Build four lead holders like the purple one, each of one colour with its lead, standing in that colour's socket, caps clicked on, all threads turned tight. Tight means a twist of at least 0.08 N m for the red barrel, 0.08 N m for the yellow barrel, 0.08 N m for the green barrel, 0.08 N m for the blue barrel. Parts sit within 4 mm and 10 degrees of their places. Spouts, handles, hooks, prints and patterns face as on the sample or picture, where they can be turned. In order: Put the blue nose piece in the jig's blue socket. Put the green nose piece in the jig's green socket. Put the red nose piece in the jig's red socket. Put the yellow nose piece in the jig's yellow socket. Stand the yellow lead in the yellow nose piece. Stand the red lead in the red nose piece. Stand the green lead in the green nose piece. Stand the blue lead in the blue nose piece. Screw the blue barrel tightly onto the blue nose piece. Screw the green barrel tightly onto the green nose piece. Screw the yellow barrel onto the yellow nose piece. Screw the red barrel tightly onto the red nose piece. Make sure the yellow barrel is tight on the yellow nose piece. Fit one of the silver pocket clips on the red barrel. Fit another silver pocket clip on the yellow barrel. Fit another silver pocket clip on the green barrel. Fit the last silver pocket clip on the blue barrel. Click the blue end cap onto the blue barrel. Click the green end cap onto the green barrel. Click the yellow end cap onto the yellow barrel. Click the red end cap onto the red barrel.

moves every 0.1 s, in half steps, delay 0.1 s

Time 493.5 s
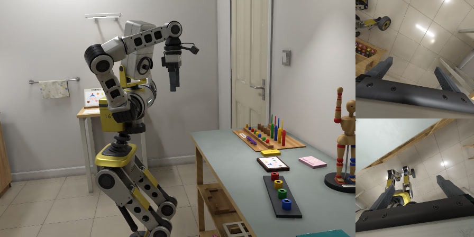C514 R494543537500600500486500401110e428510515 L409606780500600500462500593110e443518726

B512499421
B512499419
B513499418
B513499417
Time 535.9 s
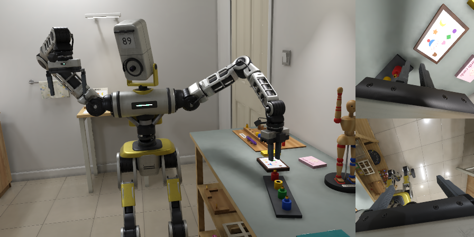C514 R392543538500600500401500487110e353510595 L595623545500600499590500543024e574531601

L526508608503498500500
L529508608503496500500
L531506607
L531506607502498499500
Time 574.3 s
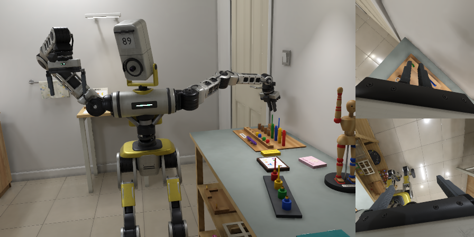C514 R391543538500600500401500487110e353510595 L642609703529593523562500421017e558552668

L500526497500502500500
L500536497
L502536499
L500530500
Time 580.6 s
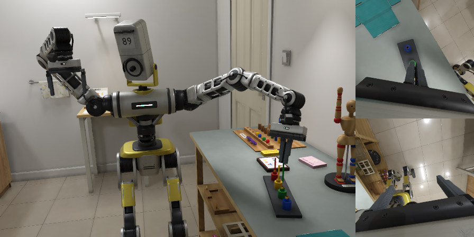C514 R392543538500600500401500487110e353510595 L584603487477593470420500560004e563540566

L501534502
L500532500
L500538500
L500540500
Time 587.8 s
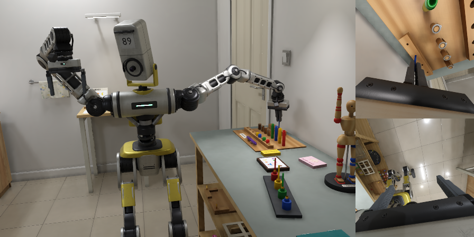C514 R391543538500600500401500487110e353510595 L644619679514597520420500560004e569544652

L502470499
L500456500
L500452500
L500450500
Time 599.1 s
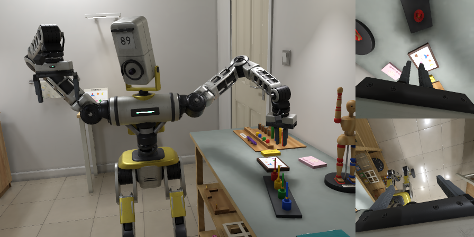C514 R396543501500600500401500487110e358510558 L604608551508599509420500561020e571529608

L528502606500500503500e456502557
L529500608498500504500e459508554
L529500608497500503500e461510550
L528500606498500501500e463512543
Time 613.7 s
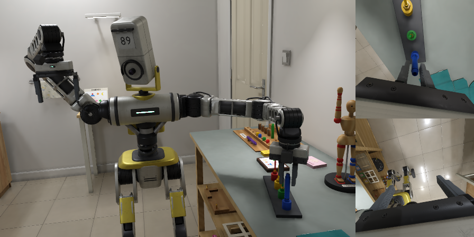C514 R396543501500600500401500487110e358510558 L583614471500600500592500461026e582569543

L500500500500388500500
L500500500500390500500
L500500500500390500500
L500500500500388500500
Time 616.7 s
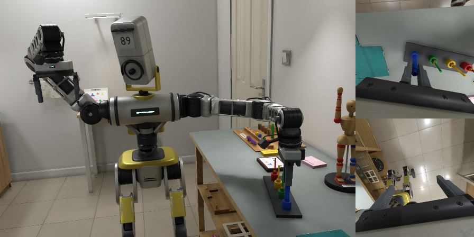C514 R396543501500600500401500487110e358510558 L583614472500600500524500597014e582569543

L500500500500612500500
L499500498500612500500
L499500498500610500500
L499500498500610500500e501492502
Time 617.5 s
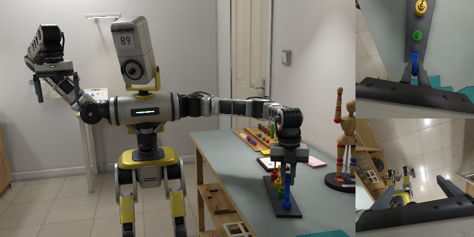C514 R396543501500600500401500487110e358510558 L583615472500600500594500467014e582568543

L499500498501612502500
L499502498498612501500
L500502500498612501500
L500502500501612502500
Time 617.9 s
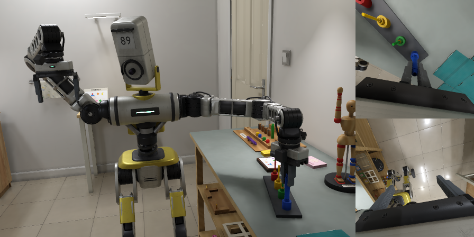C514 R396543501500600500401500487110e358510558 L583615471500600500539500408014e582569543

L500502500501612502500
L500500500500610500500
L500500500500610500500
L500502500500610500500
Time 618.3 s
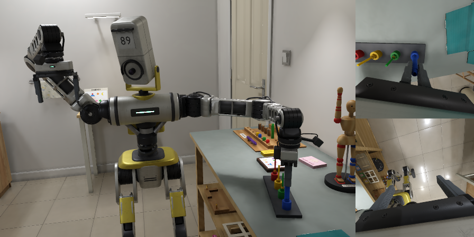C514 R396543501500600500401500487110e358510558 L583615471500600500458500409014e582569543

L500500500500606500500e501494502
L500500500500594500512
L500500500501558502500
hold
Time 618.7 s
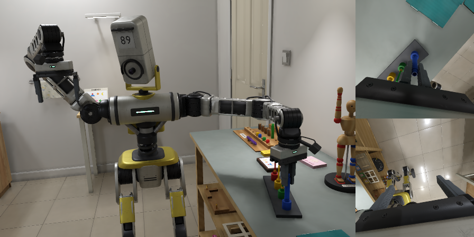C514 R396543501500600500401500487110e357510558 L583615471500600500407500464026e582568543

L500500500500504500500
L500500500500494500500
L500500500500458500500
L500500500500422500500
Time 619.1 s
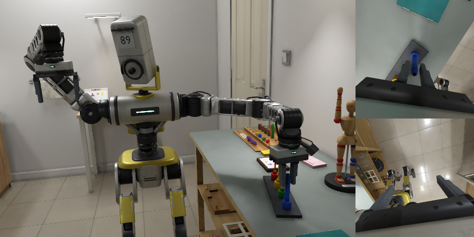C514 R396543501500600500401500487110e357510558 L583615471500600500404500472026e582568543

L500500500500400500500
L500500500500392500500
L500500500500390500500
L500500500500388500500
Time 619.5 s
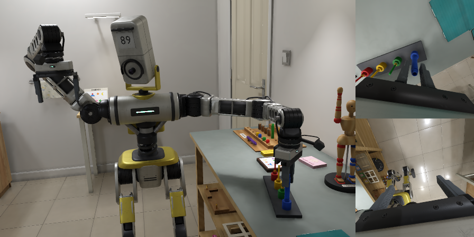C514 R396543501500600500401500487110e357510558 L583615471500600500443500418026e582569543

L500500500500388500500e501496502
L500500500500388500500
L500500500500388500500
L500502500502388499500
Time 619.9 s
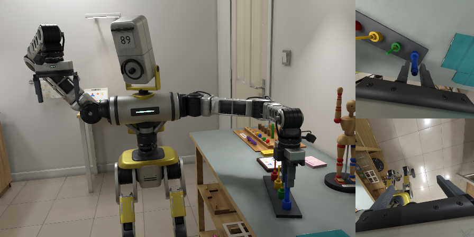C514 R396543501500600500401500487110e357510558 L583615471500600500523500403026e582568543

L500500500500390500500
L500500500500390500500
L500500500500388500500
L500500500500388500500
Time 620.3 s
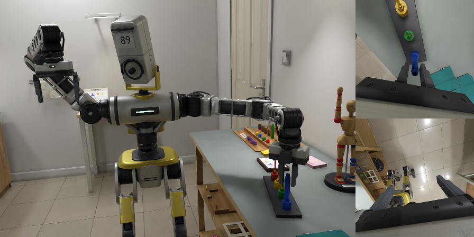C514 R396543501500600500401500487110e357510558 L583615472500600500587500451026e582569543

L500500500500388500500e501496502
L500500500500388500500
L500498500500388500500
L500500500502388499500
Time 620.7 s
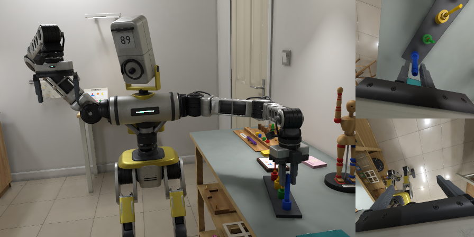C514 R396543501500600500401500487110e357510558 L583615471500600500595500533026e582569543

L500500500502390499500
L500500500500390500500
L500500500500388500500
L500500500500388500500
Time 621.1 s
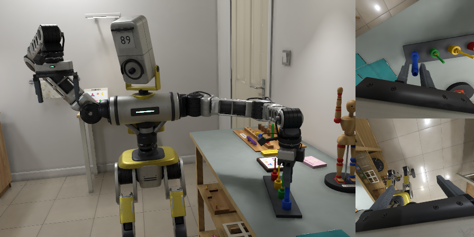C514 R396543501500600500401500487110e357510558 L583615471500600500540500592026e582569543

L499500498500388500500e501496502
L500500500500390500500
L500500500500394500500
L500500500500406500500
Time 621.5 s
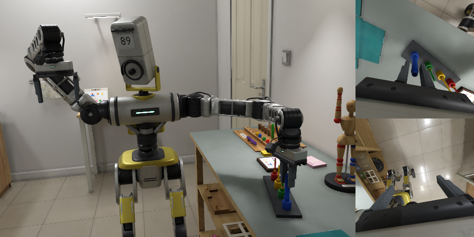C514 R396543501500600500401500487110e358510558 L583615471500600500459500591026e582569543

L500500500500442500500
hold
hold
hold
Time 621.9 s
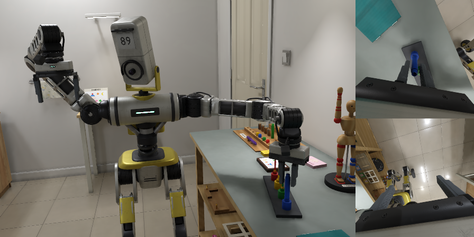C514 R396543501500600500401500487110e358510558 L583615471500600500423500564026e582569543

L500500500500500500483
hold
hold
hold
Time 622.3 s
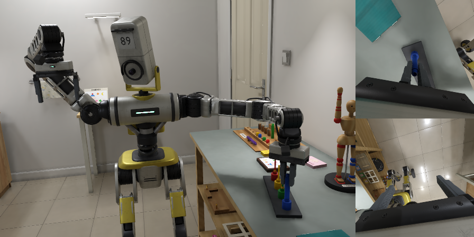C514 R396543501500600500401500487110e358510558 L583615471500600500423500564015e582569543

L500500500500522500500
L500500500500560500500
L500500500500592500500
L500500500500606500500
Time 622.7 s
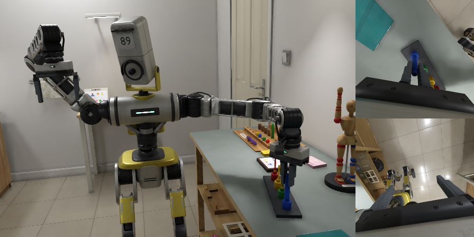C514 R396543501500600500401500487110e358510558 L583615471500600500445500584015e582569543

L500500500500610500500
L500500500500610500500
L500500500500610500500
L500500500500612500500
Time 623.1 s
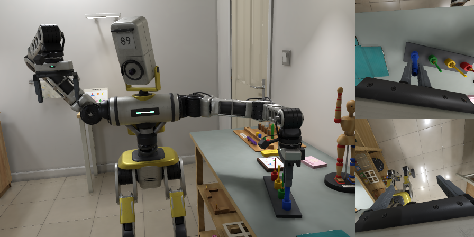C514 R396543501500600500401500487110e358510558 L583615472500600500523500597015e582570543

L500500500500612500500e501492502
L500500500498612501500
L500500500498612501500
L499500498500612500500
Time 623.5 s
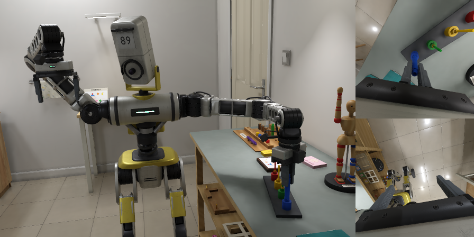C514 R396543501500600500401500487110e358510558 L583615472500600500588500548015e582569543

L499500498500612500500
L499500498498612501500
L500500500498612501500
L499500498498612501500
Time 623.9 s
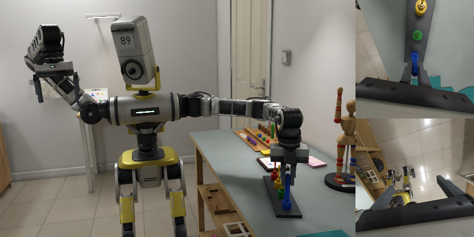C514 R396543501500600500401500487110e358510558 L583615472500600500594500467015e582569543

L499500498500610500500
L499500498500610500500
L500500500501612502500
L500502500500612503500
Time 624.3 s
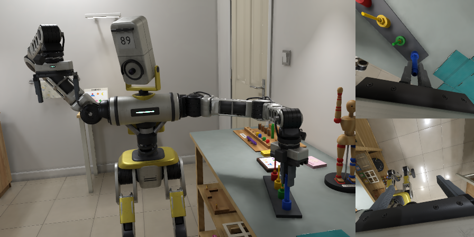C514 R396543501500600500401500487110e358510558 L583615471501600500539500408015e582569543

L500502500498612501500
L500500500500612500500e501494502
L499500498500612500500
L500500500500612500500
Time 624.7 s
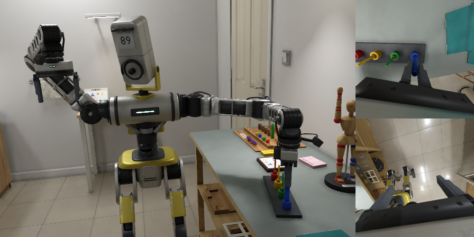C514 R396543501500600500401500487110e358510558 L583615471500600500458500409015e582568543

L500500500500608500500
L500500500500602500500
L500500500500578500511
L500500500500538500500
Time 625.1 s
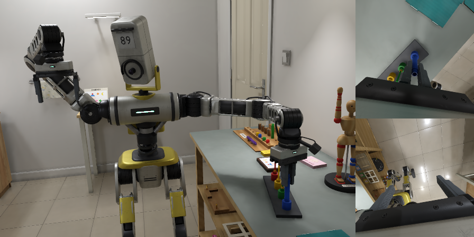C514 R396543501500600500401500487110e358510558 L583615471500600500407500465015e582568543

hold
hold
L500502500500478500500
L500500500500438500500
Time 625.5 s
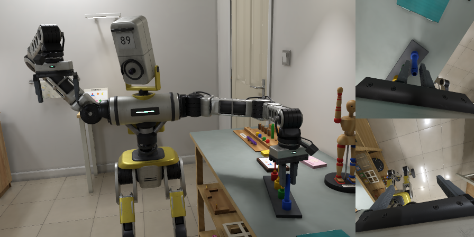C514 R396543501500600500401500487110e358510558 L583615471500600500404500472026e582568543

L500500500500408500500
L500500500500396500500
L500500500500390500500e501496502
L500500500500388500500
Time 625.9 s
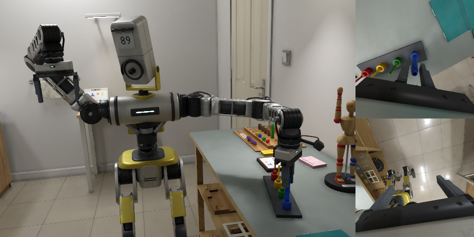C514 R396543501500600500401500487110e358510558 L583615471500600500443500418026e582569543

L500500500500388500500
L500500500500388500500
L500500500500388500500
L500500500500390500500
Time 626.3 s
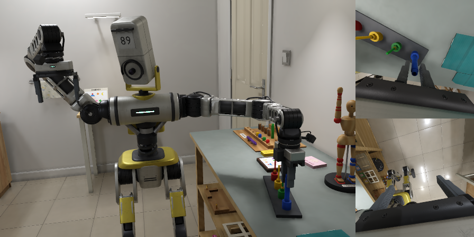C514 R396543501500600500401500487110e358510558 L583615471500600500523500403026e582569543

L500500500500390500500
L500500500499388498500
L500500500499388498500e503496503
L500500500500388500500
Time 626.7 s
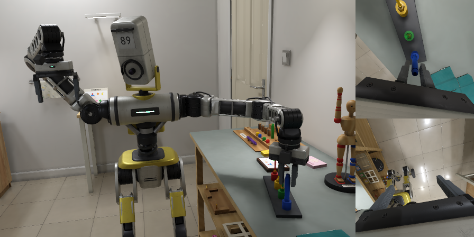C514 R396543501500600500401500487110e358510558 L583615471500600500588500452026e582569543

L500500500500388500500
L500500500500388500500
L500500500500390500500
L500500500500390500500
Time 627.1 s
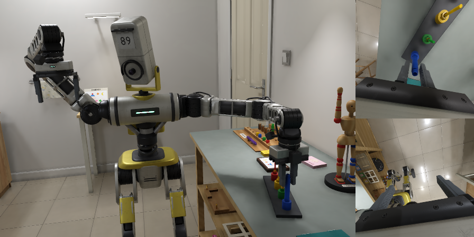C514 R396543501500600500401500487110e358510558 L583615471500600500595500533026e582569543

L500500500500388500500
L500500500500388500500
L500500500500388500500e501496502
L500500500500388500500
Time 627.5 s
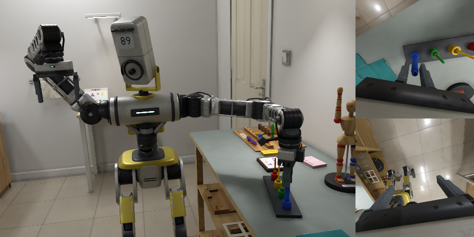C514 R396543501500600500401500487110e358510558 L583615472500600500540500592026e582570543

L500500500500388500500
L500500500500390500500
L500500500500392500500
L500500500500396500500
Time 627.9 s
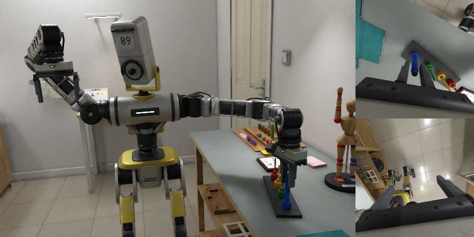C514 R396543501500600500401500487110e358510558 L583615471500600500459500591026e582569543

L500500500500422500500
L500500500500464500500
hold
hold
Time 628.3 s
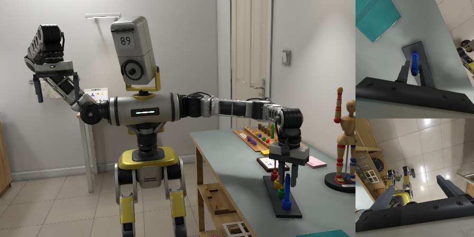C514 R396543501500600500401500487110e358510558 L583615472500600500423500564026e582570543

L500500500500500500483
hold
hold
hold
L500500500500508500493
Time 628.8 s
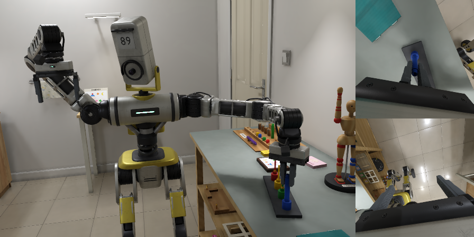C514 R396543501500600500401500487110e358510558 L583615472500600500423500564015e582570543

L500500500500542500500
L500500500500580500500
L500500500500600500500
L500500500500608500500
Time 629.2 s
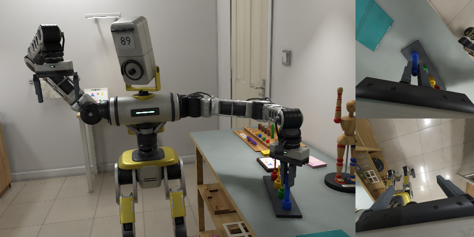C514 R396543501500600500401500487110e358510558 L583615472500600500446500584015e582570543

L500500500500610500500e501492502
L499500498500612500500
L500500500500612500500
L500500500500612500500
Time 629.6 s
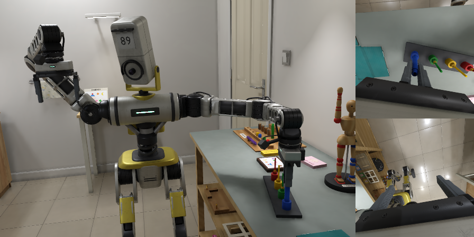C514 R396543501500600500401500487110e358510558 L583615472500600500525500597015e582569543

L500500500500612500500
L500500500500612500500
L500500500500612500500
L500500500500610500500
